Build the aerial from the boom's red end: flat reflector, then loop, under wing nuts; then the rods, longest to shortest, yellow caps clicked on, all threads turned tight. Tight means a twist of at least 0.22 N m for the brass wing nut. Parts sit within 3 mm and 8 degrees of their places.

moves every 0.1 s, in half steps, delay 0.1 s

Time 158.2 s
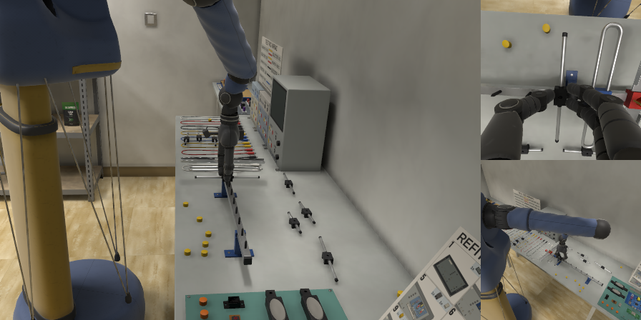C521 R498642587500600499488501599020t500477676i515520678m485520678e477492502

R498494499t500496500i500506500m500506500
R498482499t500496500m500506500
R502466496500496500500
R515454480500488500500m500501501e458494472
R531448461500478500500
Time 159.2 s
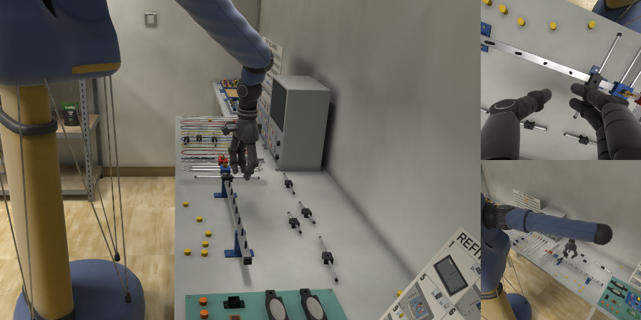C521 R514633569500600500455499589032t500472676i515527678m485527679e462488493

R573518413499450497500e507494505
R573518411499450497500e512498507
R571516412499450497500e514504508
R573516411499450497500
R573518413499450497500
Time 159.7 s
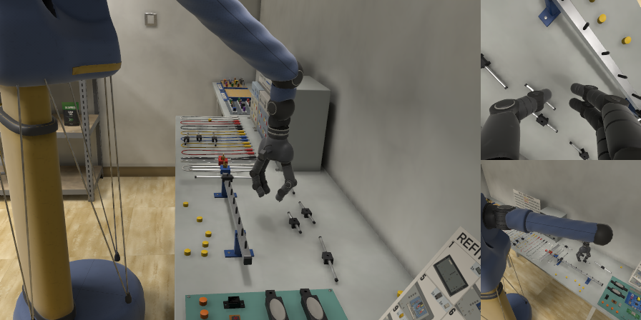C521 R535638544499600501418499558032t500472676i515527678m485527679e462487493

R573518411498450499500
R573518411500450500500e545516527
R573518411499454497500
R573518411499458497500
R567520417499470497500
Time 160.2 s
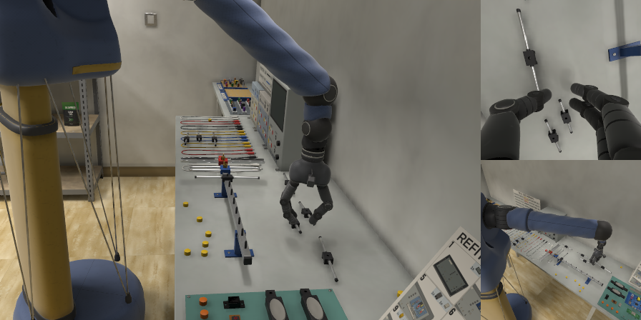C521 R556644518499600501401499515032t500472676i515527678m485527679e472489499

R561522426499480497500
R540524450
R519524475
R506514492497500497500
hold
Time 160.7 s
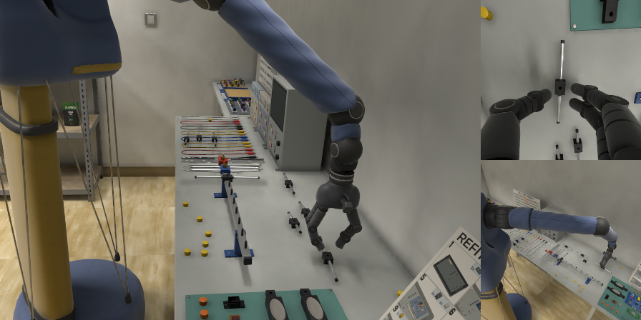C521 R570652502499600501400499498032t500472676i515527678m485527679e484494508

hold
hold
R497496501500500500500
hold
R497502501
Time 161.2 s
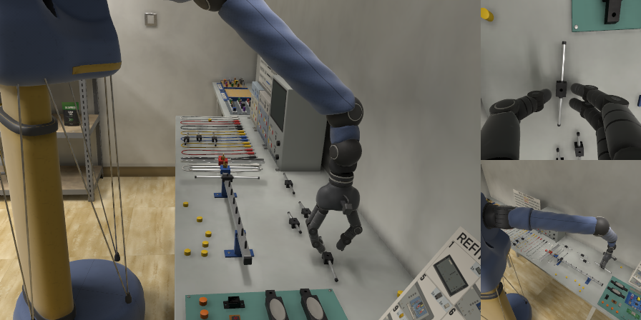C521 R571652501500600500400500498032t500472676i515527678m485527679e484494508

R495510502
R495520502500498500500
R497530501
R497530501
R496522500
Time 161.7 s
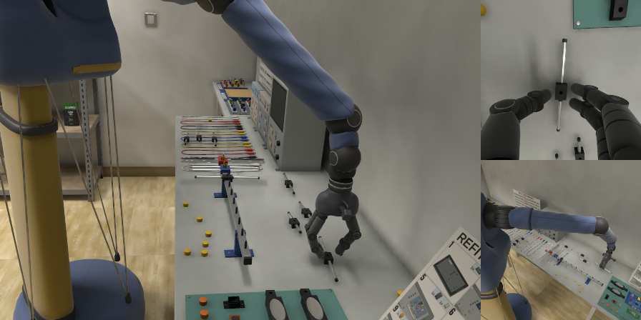C521 R571657502500600500400500497032t500472676i515527678m485527679e487496511

R497510501
hold
hold
hold
hold
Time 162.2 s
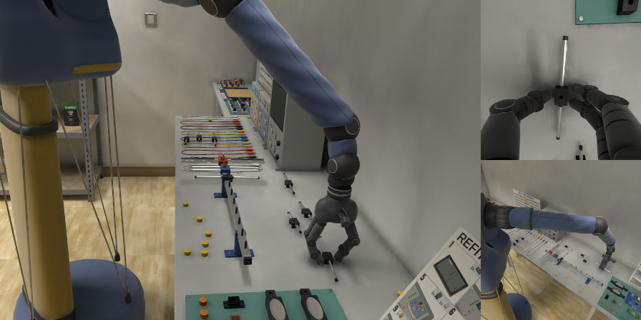C521 R570661501500600500400500497032t500472676i515527678m485527679e489497513

hold
hold
R497496501
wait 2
Rt500504501i500494500m500494500
hold
R498496499t500504500m500493499
Rt500506500i500494500m500493500
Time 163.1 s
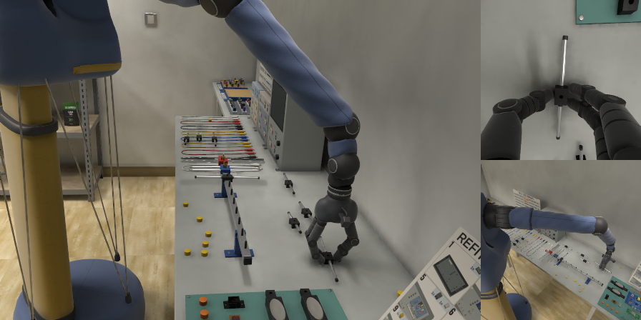C521 R571661502500600500400500497024t500475677i515522678m485522679e489497513

Ri500494500m500494500
R495494502t500501499i500499499m500499499
R491484505500502500500t500510496i500493497m500492497
R486472514500506500500t500519492i500486494m500485494
R467462534499516497500t500525489i500481493m500480492
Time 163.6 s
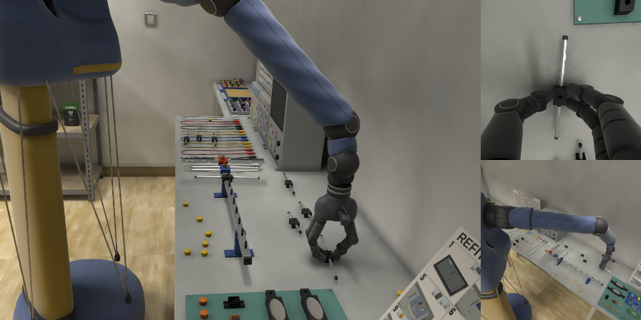C521 R570659502500600500400500498019t500477676i515520678m485519678e488497512

R446458553499528497500i500481492
R429454568500540500500t500524489i500481492e453482461
R421454578500550500500e449484462
R418456583500554500500m500480492e450490464
R416458584501556503500
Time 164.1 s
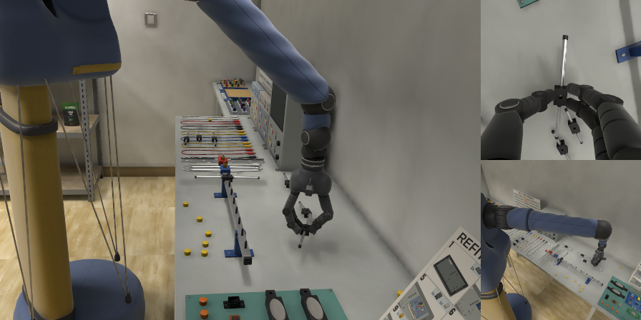C521 R553648519502600499406502533017t500479676i515519678m485519678e473489500

R416458584503556503500
R416456584502554501500
R416458582502554501500e468496483
R416456584501556503500e470504483
R416456584501556503500e477508488
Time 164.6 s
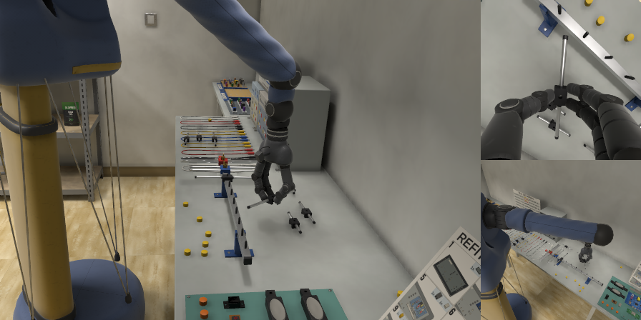C521 R531636542501600499435502576017t500479676i515519678m485519678e459485491

R417458585501554503500e482502491
R416462584501552503500e491504496
R418468583501548503500e502502501
R420494579501538503500e515512506
R432520570501526503500
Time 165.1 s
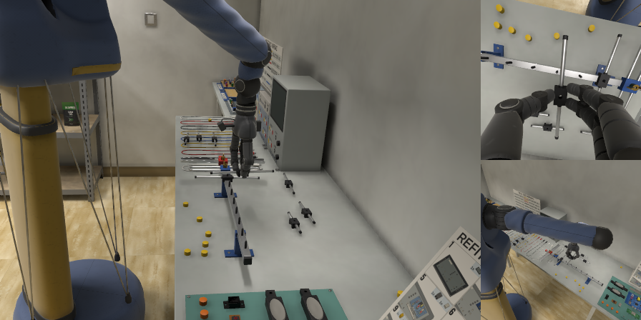C521 R508627565501600499478501598017t500479676i515519678m485519678e453486489

R458540543501514503500
R483540515
R495522502
R497504501
hold
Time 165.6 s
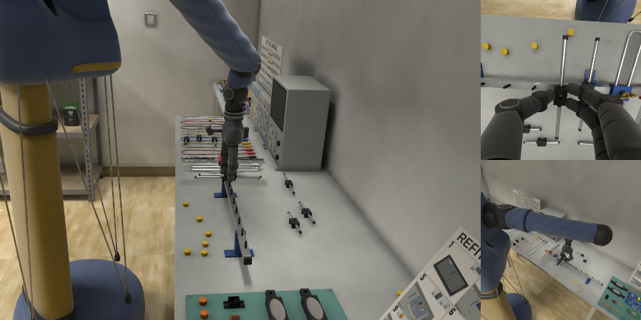C521 R501635572499600499487501599017t500479676i515519678m485519678e461488492

hold
R497500501
R496504500500498500500
R496506500
R497508501
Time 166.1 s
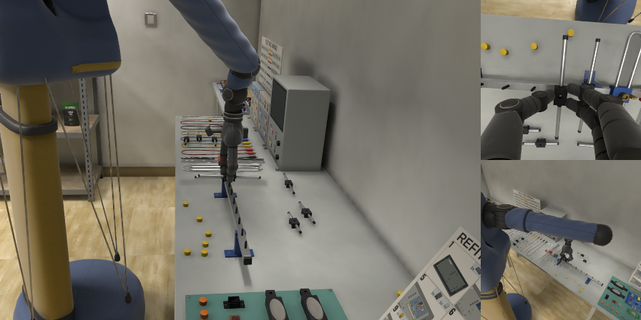C521 R500636572499600499486501599017t500479676i515519678m485519678e462488493

R497508501
R496506500
R496506500
R497506501
R498508499
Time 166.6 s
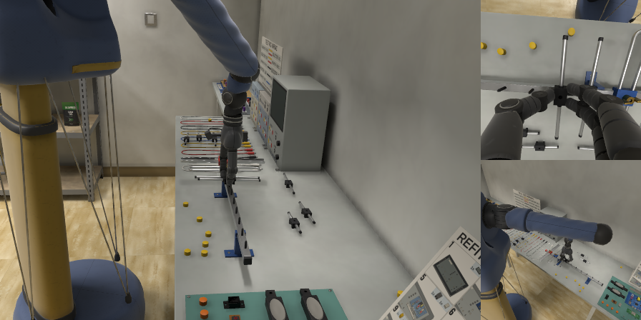C521 R500639573499600499486501599017t500479676i515519678m485519678e463488494

R498508499
R497506501e500508500
R497506501t500523490i500481493m500479491
R497504501
hold
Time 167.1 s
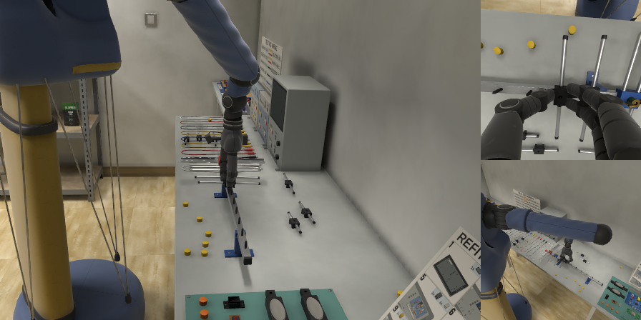C521 R500642572499600499486501599017t500479676i515519678m485518678e464490494

R497498501
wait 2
R497498501t500512496i500490497m500489496
R497500501t500501500i500499500m500499500
Rt500499500i500501500m500501500
Rt500498499i500503500m500503500
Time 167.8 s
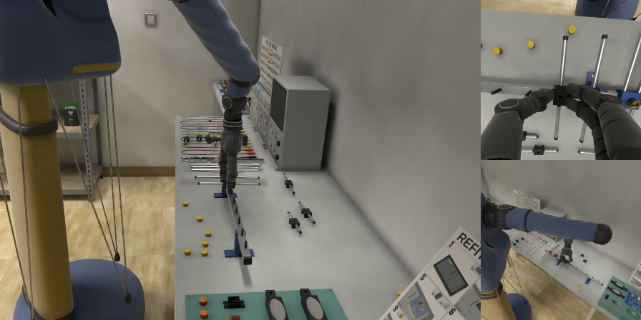C521 R500642573499600499486501599020t500476677i515520678m485519678e465490495

Rt500497499i500504500m500504500
R498496499t500495500i500506500m500508500
R497482501m500509501
R497464503501498498500t500499500m500506500
R495442511501494498500m500502500
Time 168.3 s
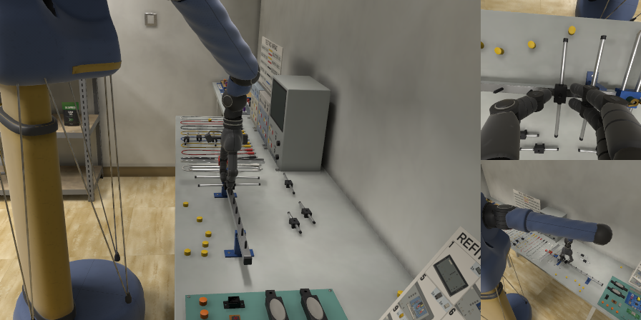C521 R501640573500600500486500599032t500471676i515526678m485527678e464489494

R492428525500492500500
R490432556500486500500m500499500e511508505
R489448589500480500500
R488476608500474500500t500500501
R487500616500468500500
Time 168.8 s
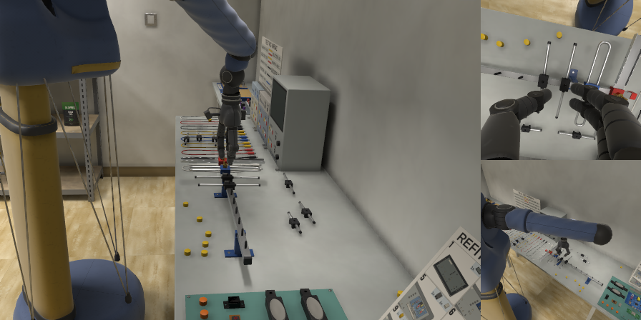C521 R498624587501600500473500596032t500472676i515527678m485527678e465489494

R486512618499466502500
R484516617499464502500
R483516614500464500500
R482514612503464499500
R481514613502464501500
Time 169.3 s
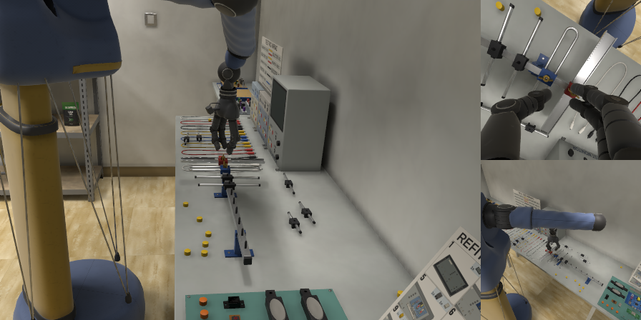C521 R495629619501600500442500582032t500472677i515527678m485527678e495497519

R481516613500464500500e585526615
R484516612500464500500
R486514613500466500500
R481516613502466501500
R482516612502464501500
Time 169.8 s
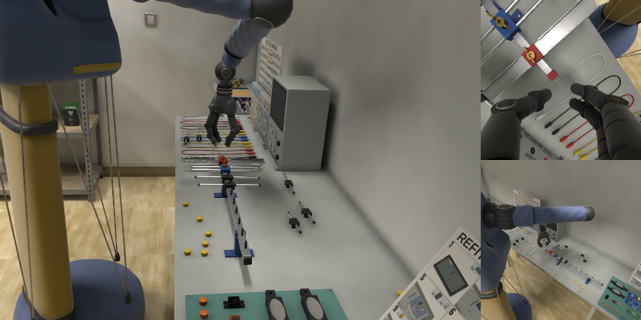C521 R491634651500600500418500558032t500472677i515527678m485527678e518505553

R484516612501464498500e542522623
R484516612501466498500e535518625
R483516614502464501500e525518623
R484516612502464501500
R483514614503464499500
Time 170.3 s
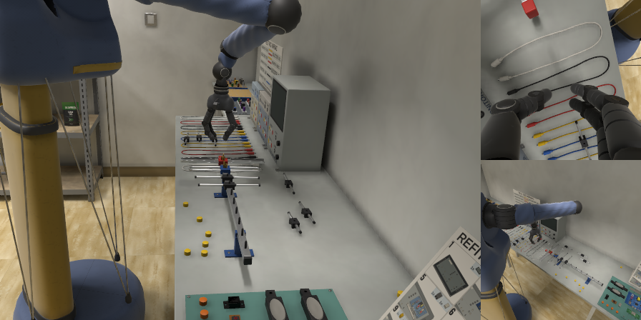C521 R487639683500600500403500526032t500472677i515527678m485527678e530511590

R482514612501466498500
R484516612500468500500e501518613
R483516614502472501500e496512611
R484516612503478499500
R484516612501482498500
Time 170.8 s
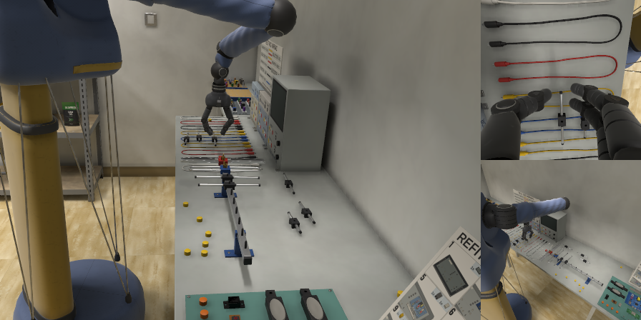C521 R483644715499600500400499496032t500472677i515527678m485527678e531516624

R484518606501490498500
R485520595503496499500
R489524565
R493524534
R498514510
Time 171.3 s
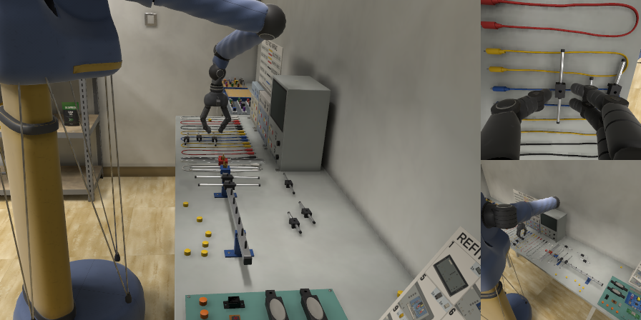C521 R481651739500600500401500489032t500472677i515527678m485527678e526522649

R497504501
Re500498500
hold
R497496501
hold
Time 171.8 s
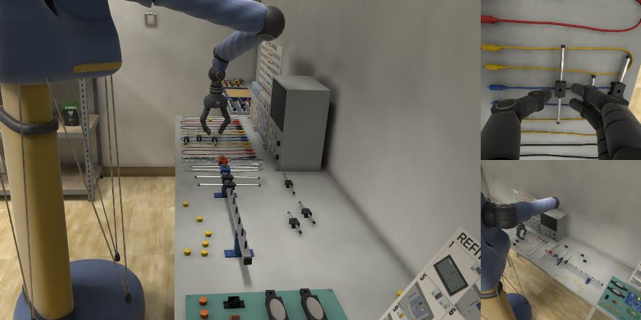C521 R480652740500600501401500489032t500472677i515527678m485527678e525523651

hold
R499498497
hold
hold
hold
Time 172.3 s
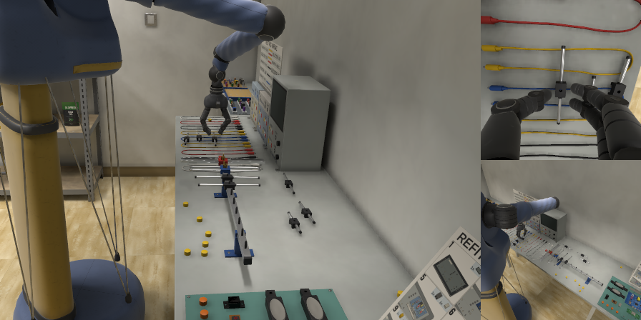C521 R481652739500600501401500489032t500472677i515527678m485527678e525523651

R497506501
R499516502
R497526501
R498532499500498500500
R496528498
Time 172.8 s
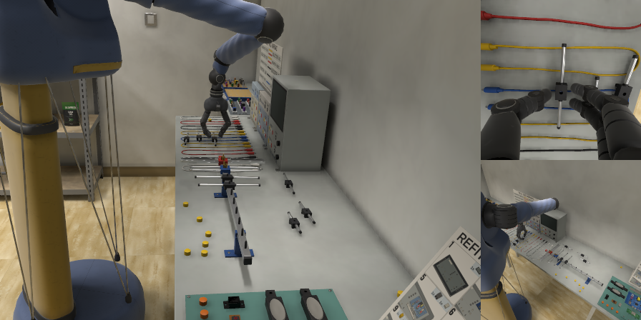C521 R481657739500600501401500489032t500472677i515527678m485527678e524525651

R497516501
R497506501
hold
hold
hold
hold
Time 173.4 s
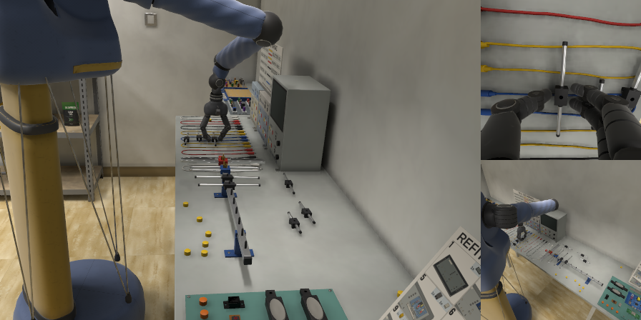C521 R481661739500600501401500488032t500472677i515527678m485527678e523528651

hold
R496498500
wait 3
Rt500506500i500494500m500495500
hold
R498496499t500506500i500494500m500495500
Rt500506500i500494500m500495500
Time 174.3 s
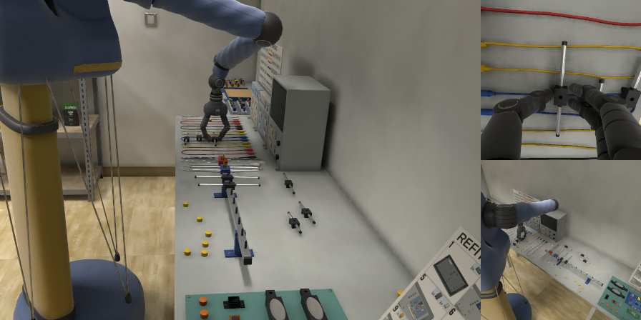C521 R480661739500600501401500488024t500476677i515523678m485524678e523528652

Rt500501500i500499500m500495500
R498496499t500506497i500495498m500496498
R499484497t500515493i500488495m500490496
R499468491498502499500t500524489i500482493m500484493
R501456466498504499500t500525489i500481492m500482493
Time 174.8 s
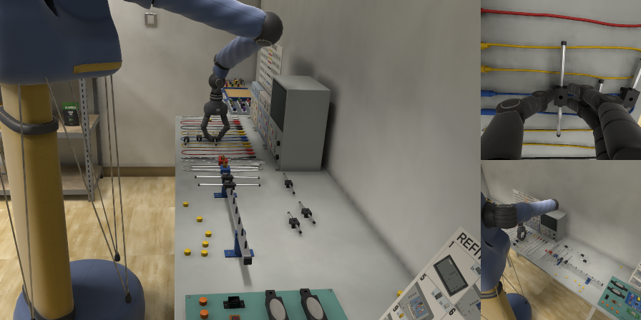C521 R481660739500600501401500488019t500479676i515520678m485521678e524528651

R506454438498506499500e523466445
R509458411498512499500i500480492m500482493
R510462392498518499500
R510468385500524500500
R511472383499528502500
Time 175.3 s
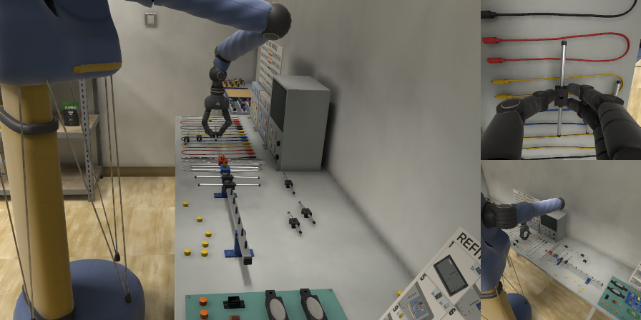C521 R483649720501600500400501498017t500480676i515520678m485521678e529520633

R512474386497532501500e507480382
R511474388498534499500e501478382
R510474385498534499500e495476375
R510474385497532501500e489476370
R512472386497534501500e481476367
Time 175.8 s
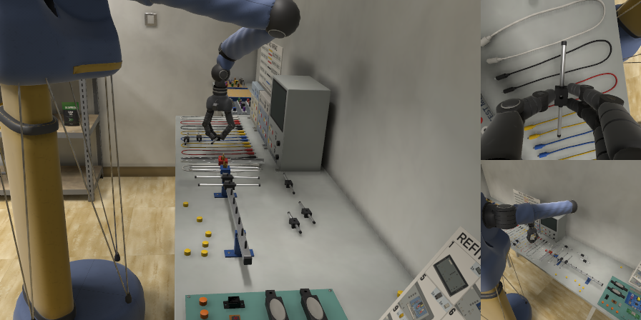C521 R487642688501600500404501528017t500480676i515520678m485521678e530514599

R512472386498534499500e474474364
R510474385498534499500e466472363
R510474385499534502500e453470362
R510472385499534502500
R512472386498534499500
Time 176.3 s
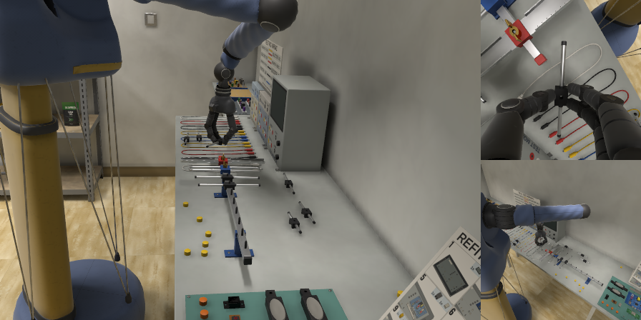C521 R491635655500600500418500558017t500480676i515520678m485521678e522507562

R512474386498532499500
R511474388498532499500
R510474385498534499500
R510472385500534500500
R510472385500534500500
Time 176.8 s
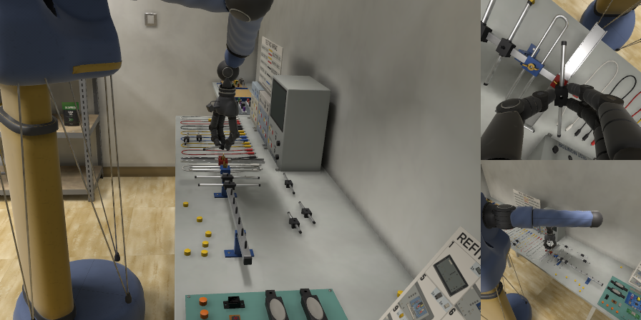C521 R495628623500600500441500581017t500480676i515520678m485521678e501499525

R513472384498534499500e387470395
R512474386498534499500e385476405
R512474386498534499500e383478415
R510474385497530501500e385474427
R513476384500524500500e390480437
